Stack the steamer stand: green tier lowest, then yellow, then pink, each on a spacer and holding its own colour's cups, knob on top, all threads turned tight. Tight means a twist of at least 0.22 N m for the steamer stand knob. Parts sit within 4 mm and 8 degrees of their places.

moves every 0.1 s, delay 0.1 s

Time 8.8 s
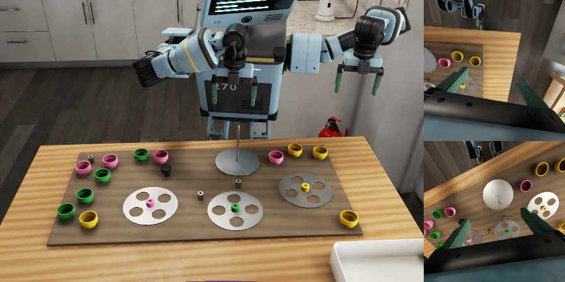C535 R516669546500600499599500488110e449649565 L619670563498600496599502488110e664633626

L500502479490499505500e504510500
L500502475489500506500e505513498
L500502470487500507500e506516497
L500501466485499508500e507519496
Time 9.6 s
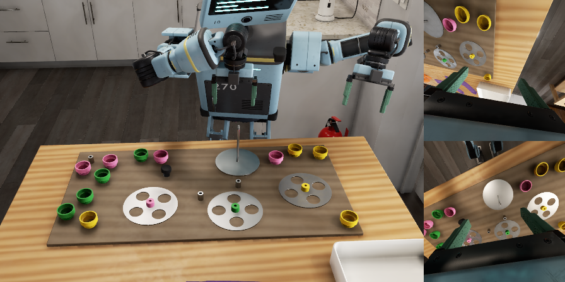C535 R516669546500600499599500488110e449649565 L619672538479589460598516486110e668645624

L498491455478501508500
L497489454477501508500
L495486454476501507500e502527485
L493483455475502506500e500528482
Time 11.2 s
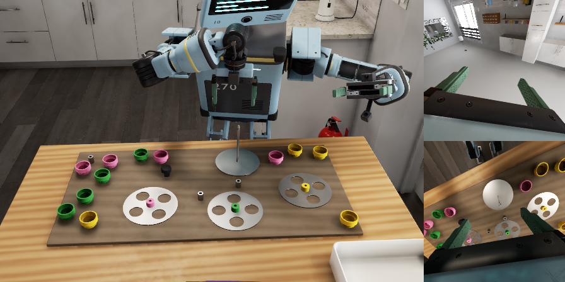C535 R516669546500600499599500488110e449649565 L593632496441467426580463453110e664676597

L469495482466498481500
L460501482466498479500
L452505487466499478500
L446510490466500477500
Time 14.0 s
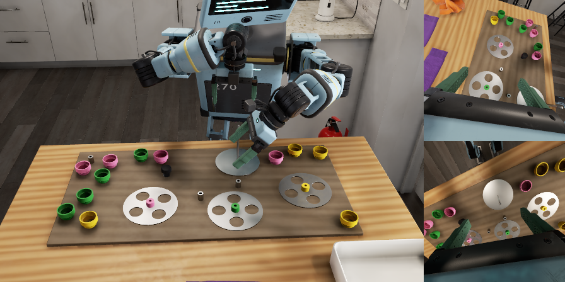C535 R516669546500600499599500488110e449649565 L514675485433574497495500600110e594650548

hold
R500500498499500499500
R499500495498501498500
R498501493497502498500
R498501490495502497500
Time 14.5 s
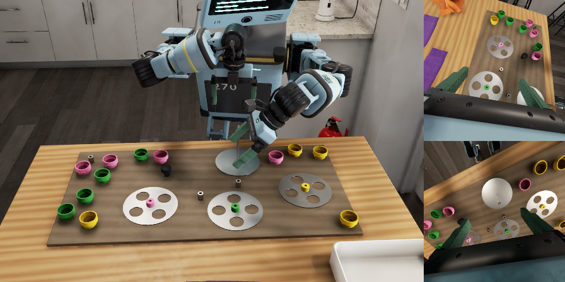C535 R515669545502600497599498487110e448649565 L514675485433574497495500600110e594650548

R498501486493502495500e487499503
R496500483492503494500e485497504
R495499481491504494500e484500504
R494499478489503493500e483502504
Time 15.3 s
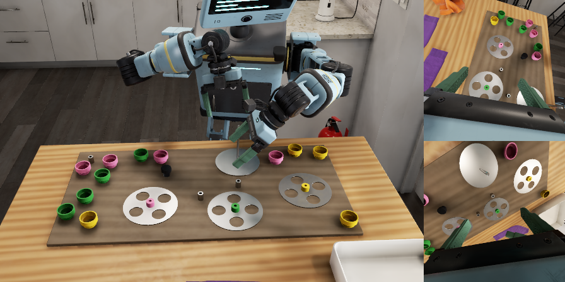C535 R510667527519593467595475483110e435649568 L514675485433574496495500600110e594650548

R483487469481502491500e472502512
R481483469479501492500e471502514
R479480471477500493500e472502515
R476477474476499494500e470505517
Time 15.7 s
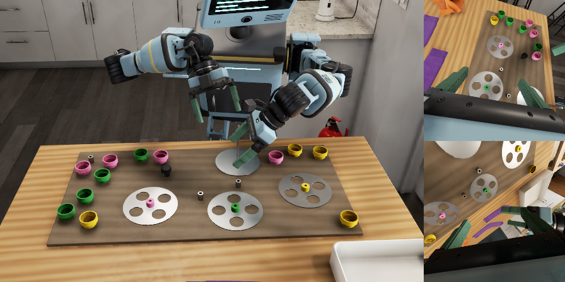C535 R503661514528576441591459491110e424650573 L514675485433574497495500600110e594650548

R474473477475499495500e469504520
R473472482474497496500e469506522
R473470488473496498500e469507524
R473467494472495500500e469506527
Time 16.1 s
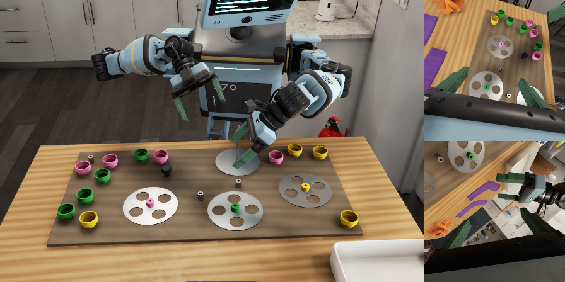C535 R491650505535546418588453511110e410653582 L514675485433574497495500600110e594650548

R474467501471494501500e469507530
R476469509470492504500e471507532
R478469516470492507500e473507533
R481470522469491510500e475508534
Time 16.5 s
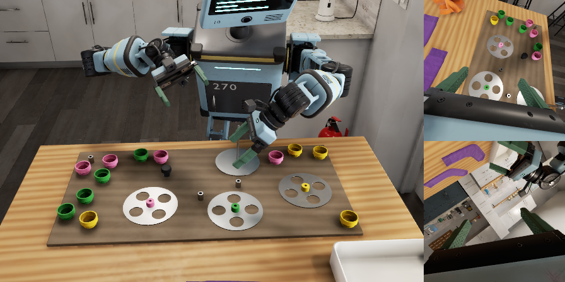C535 R480635507542510410587469538110e397655594 L514675485433574497495500600110e594650548

R484474527468491514500e478508534
R487478530468492518500e481507533
R491483531469493521500e484507530
R494490529471494523500e487506527
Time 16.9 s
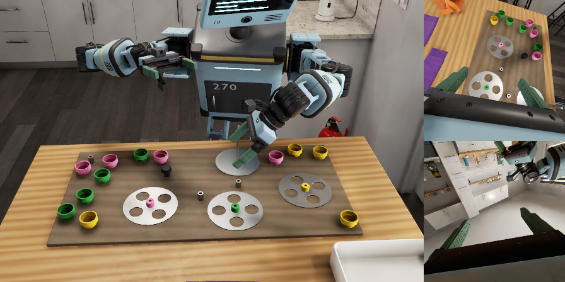C535 R474625519555480419584512553110e388658609 L514675485433574497495500600110e594650548

R495497526472495525500e490505524
R496504523473496526500e492506523
R496510521475497528500
R495516518477499529500
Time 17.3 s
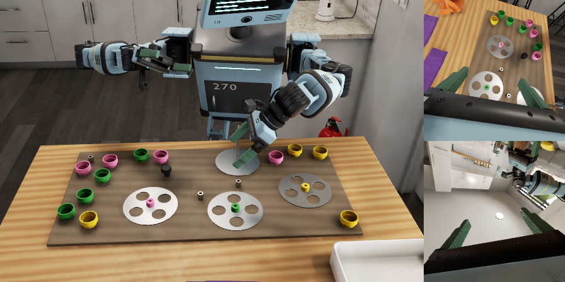C535 R472624530569473433566562543110e383660620 L514675485433574497495500600110e594650548

R494521515478499530500
R492527512480499531500e495504516
R488531509482500532500e496504516
R485535506484501532500e496504516
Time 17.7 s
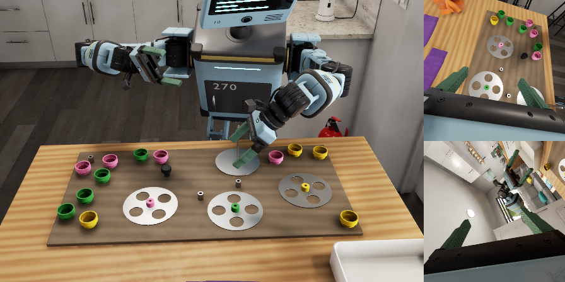C535 R469635536579488440528594518110e381662628 L514675485433574497495500600110e594650548

R481538504486501532500e497503516
R477541502488501532500e498503515
R473540501490502532500e498503515
R469540500493502531500
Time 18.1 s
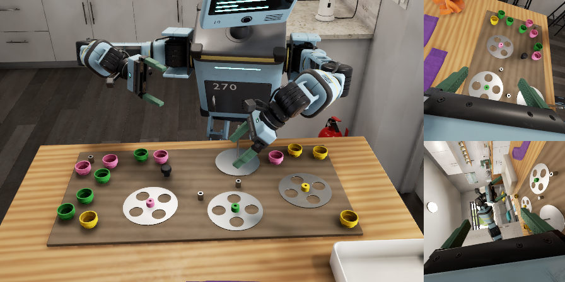C535 R460651538577514438480598498110e380663635 L514675485433574497495500600110e594650548

R466539500494503531500
R463537500495503530500
R460534501497503529500
R457532501499504527500
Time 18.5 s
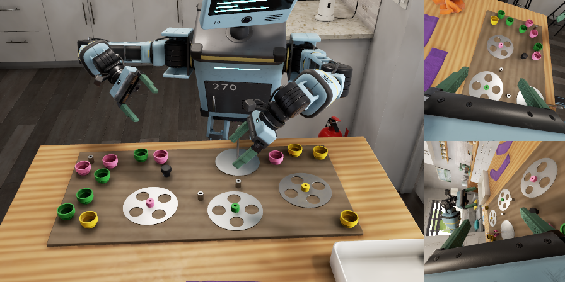C535 R444668538561541432438578492110e379665642 L514675485433574497495500600110e594650548

R457529502500504526500
R457525503501504525500
R458522504501505523500
R459519505502505521500
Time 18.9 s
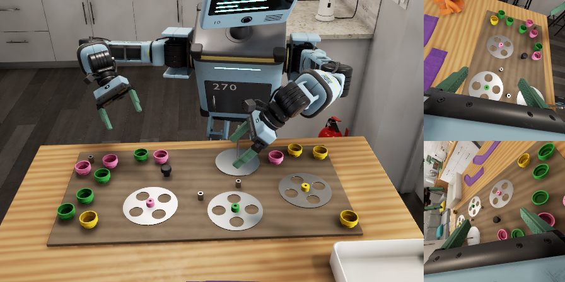C535 R425680539537560429413549497110e379666647 L514675485433574497495500600110e594650548

R461516507503504519500
R463513507503505517500
R466511507502505516500
R470509507503504514500
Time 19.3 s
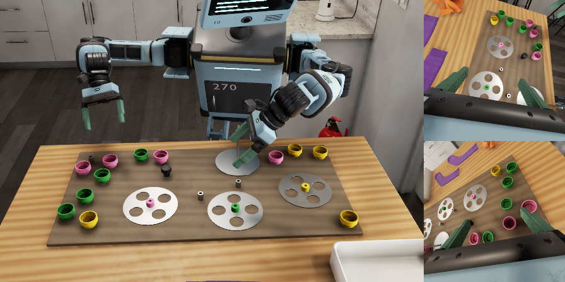C535 R409687542513570430403523505110e379667651 L514675485433574497495500600110e594650548

R473507507503503512500
R477505507502503510500
R481503506502503508500
R486502505502503506500
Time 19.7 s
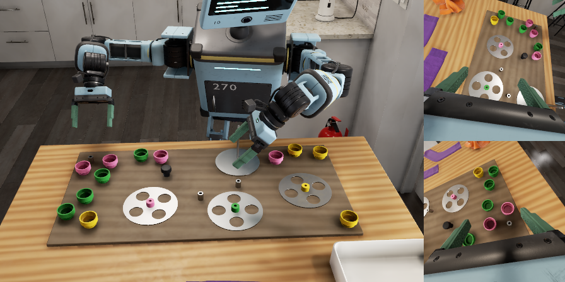C535 R398689545498573432401506510110e380667654 L514675485433574497495500600110e594650548

R490502503501502505500
R494502502501501503500
hold
hold
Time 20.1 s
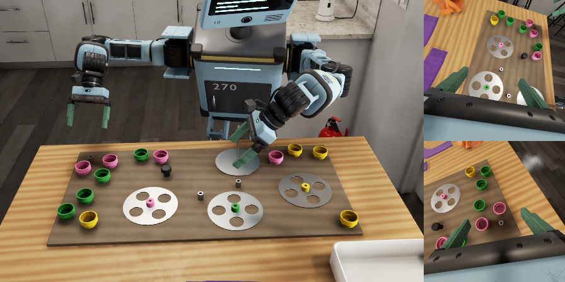C535 R394690546491574434401500513110e380667655 L514675485433574497495500600110e594650548

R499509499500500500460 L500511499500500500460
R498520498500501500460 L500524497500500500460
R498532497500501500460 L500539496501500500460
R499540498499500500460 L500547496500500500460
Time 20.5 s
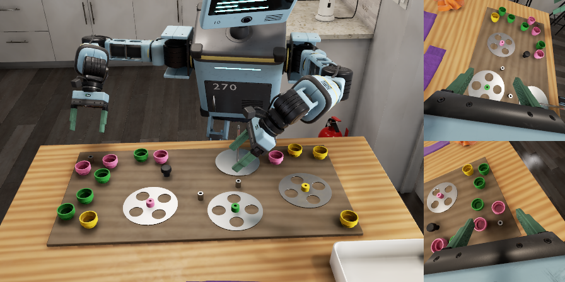C535 R393696545491574434401500514084e380667656 L514682484433574497495500600080e595653548

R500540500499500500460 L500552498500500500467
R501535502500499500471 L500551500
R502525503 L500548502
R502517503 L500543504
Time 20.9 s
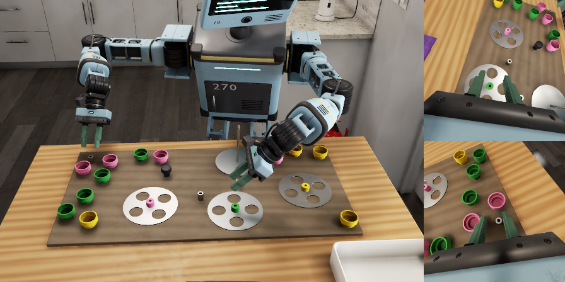C535 R393712545491574434401500513034e380668657 L514704484433574497495500600040e597664547

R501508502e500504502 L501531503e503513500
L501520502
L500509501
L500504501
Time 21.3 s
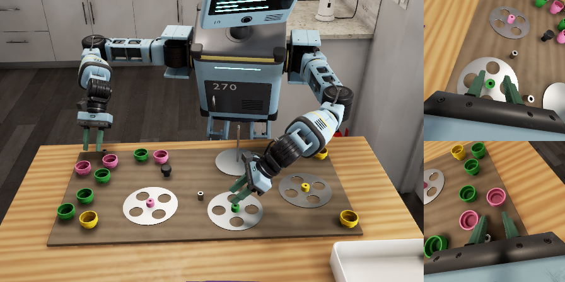C535 R394715546491574433401500513034e380669657 L514716485433574497495500600040e599671547

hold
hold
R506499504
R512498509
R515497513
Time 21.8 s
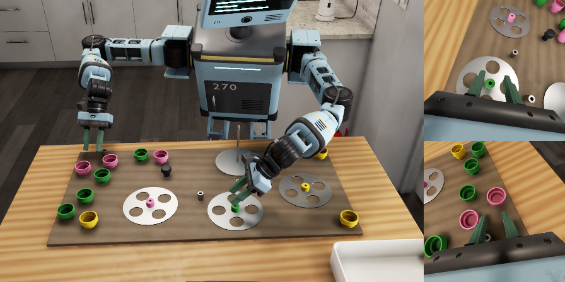C535 R395715546492574433401500512034e380669658 L514717485433574497495500600040e599671547

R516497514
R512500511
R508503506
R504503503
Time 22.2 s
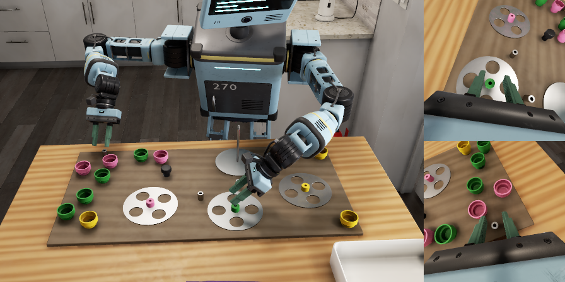C535 R401714552491574433401500513034e381669661 L514717485433574497495500600040e599671547

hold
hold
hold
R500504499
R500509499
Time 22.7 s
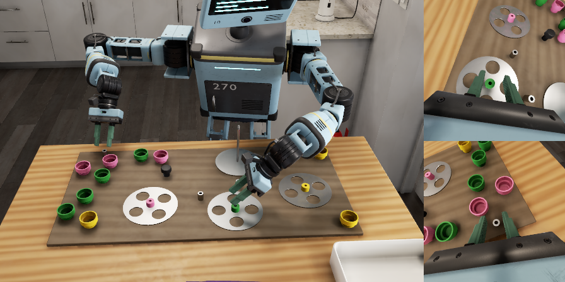C535 R402715553491574433401500513034e381669662 L514717485433574497495500600040e599671547

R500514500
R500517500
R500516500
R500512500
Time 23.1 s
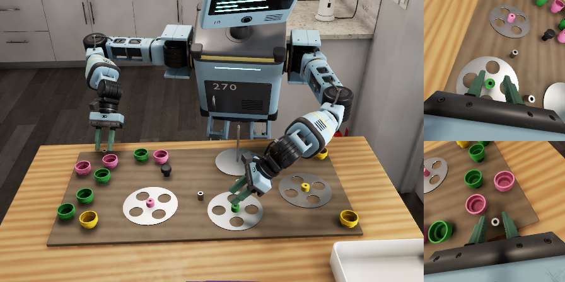C535 R402720552491574433401500513034e381669661 L514717485433574497495500600040e599671547

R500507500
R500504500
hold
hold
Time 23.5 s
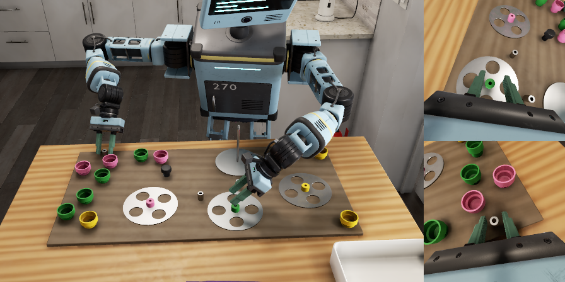C535 R402724552492574433401500512034e381669660 L514717485433574497495500600040e599671547

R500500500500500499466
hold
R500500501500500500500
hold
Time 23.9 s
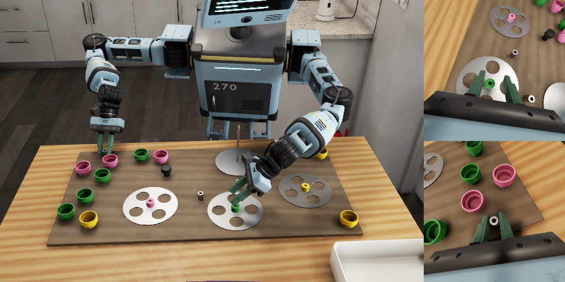C535 R402724552492574433401501512018e381669660 L514717485433574497495500600040e599671547

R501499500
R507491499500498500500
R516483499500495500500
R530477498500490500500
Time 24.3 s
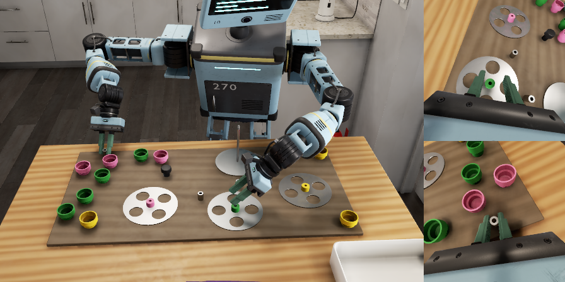C535 R403723552493574433401501511017e381669660 L514717485433574497495500600040e599671547

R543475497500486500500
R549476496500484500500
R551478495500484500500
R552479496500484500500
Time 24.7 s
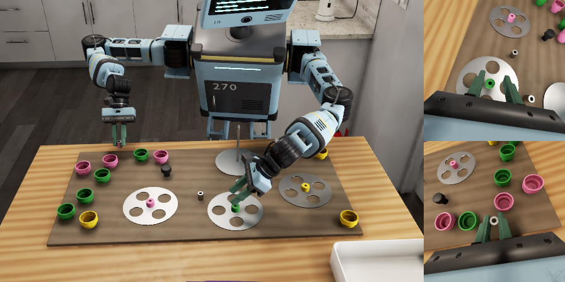C535 R420713551505574433400500493017e380668656 L514717485433574497495500600040e599671547

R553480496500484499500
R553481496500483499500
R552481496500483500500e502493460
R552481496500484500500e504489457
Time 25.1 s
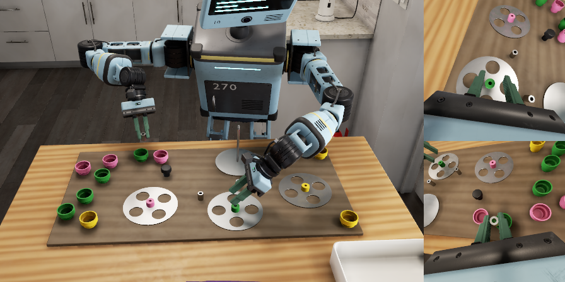C535 R442704550521574436405500469017e379668642 L514717485433575497495500600040e599671547

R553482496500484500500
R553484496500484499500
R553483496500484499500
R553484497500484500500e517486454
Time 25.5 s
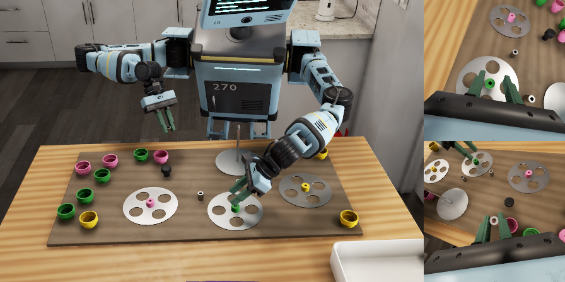C535 R466696548536574443415500447017e383663622 L514717485433574497495500600040e599671547

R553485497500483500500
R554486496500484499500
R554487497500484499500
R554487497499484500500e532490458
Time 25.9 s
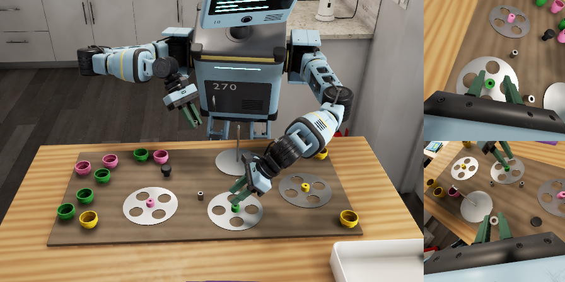C535 R489690546548575454431500428017e392658602 L514717485433574497495500600040e599671547

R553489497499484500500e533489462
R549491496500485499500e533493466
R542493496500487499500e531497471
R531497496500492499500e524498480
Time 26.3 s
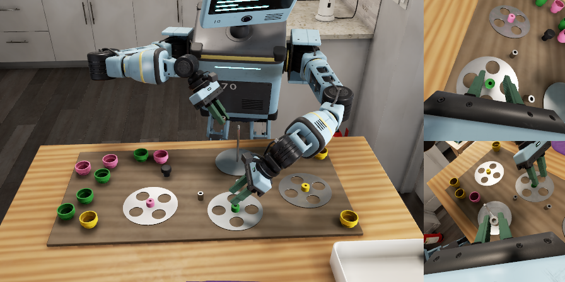C535 R512685545558574466450500414017e407654585 L514717485433574497495500600040e599671547

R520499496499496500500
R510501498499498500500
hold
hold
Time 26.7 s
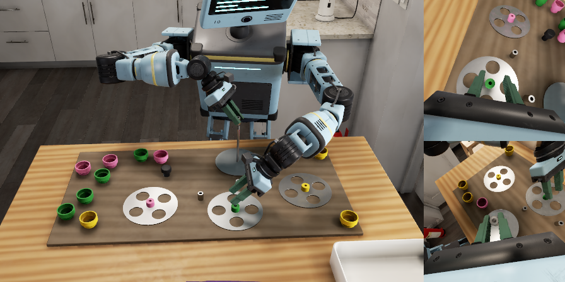C535 R522684544561574471457500410017e414653578 L514717485433574497495500600040e599671547

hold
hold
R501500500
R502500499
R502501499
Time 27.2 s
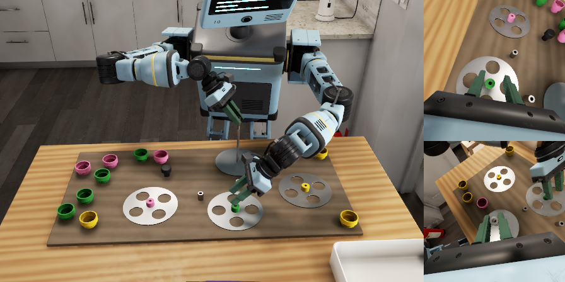C535 R522684544561574471457500410017e414653578 L514717485433574497495500600040e599671547

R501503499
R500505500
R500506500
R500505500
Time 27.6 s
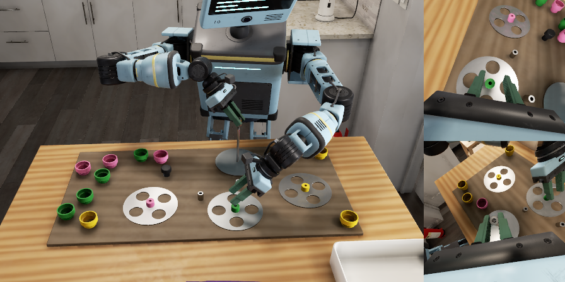C535 R523685543561574471457500410017e415654578 L514717485433574497495500600040e599671547

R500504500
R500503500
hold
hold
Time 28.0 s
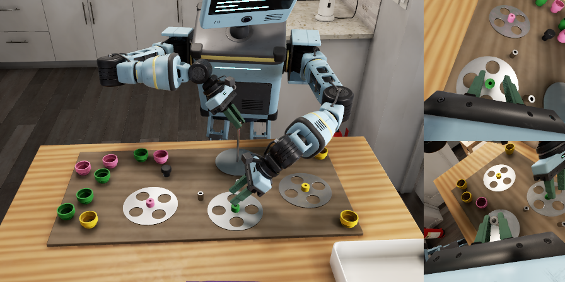C535 R523687543561574471457500410017e415655578 L514717485433574497495500600040e599671547

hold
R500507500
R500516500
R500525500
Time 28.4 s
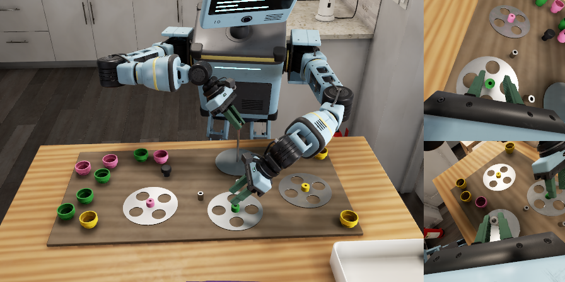C535 R523690543561574471457500410017e415656578 L514717485433574497495500600040e599671547

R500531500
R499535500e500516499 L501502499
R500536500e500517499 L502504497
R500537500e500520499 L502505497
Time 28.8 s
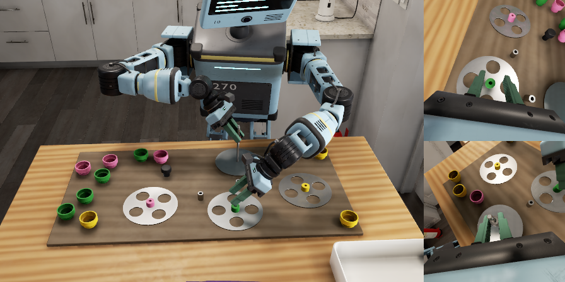C535 R523703543561574471457500410017e414662577 L515717485433575497495500600040e599671547

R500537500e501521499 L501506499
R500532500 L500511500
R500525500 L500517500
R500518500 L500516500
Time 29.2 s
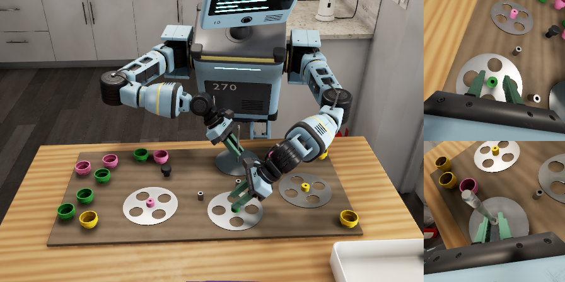C535 R523718543561574471457500410017e414671577 L515721484433575497495500600040e598673547

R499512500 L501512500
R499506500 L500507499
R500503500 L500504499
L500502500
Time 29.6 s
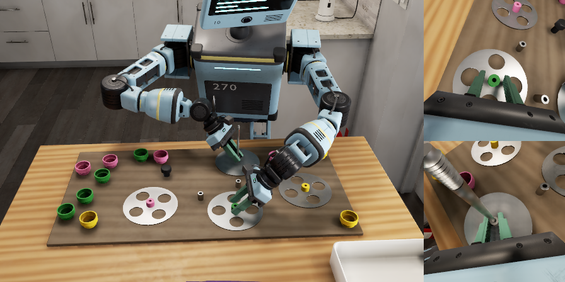C535 R522723543561574471457499410017e414675577 L515726484433575497495500600040e597676547

hold
hold
R500500500501500500513 L500500500500500500460
hold
R500500500500500500500
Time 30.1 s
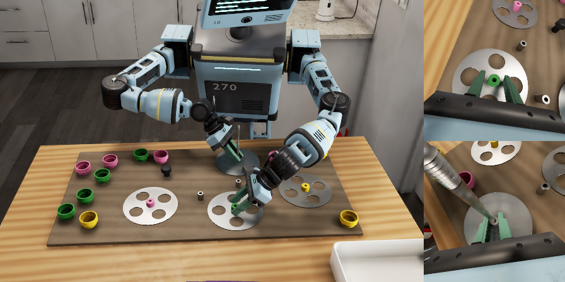C535 R523723543561574471457500410021e415675577 L515726484433575497495500600038e597676547

hold
R498499501 L501498500
R489496503 L505490501
R478492506 L510479503
